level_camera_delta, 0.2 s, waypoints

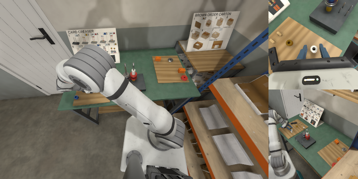R -278 572 383, 45 76 46, 72 -1 -69, 43. Base. Camera 646, 0 85 53, 100 0 0

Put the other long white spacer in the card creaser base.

R501510500 B500500500
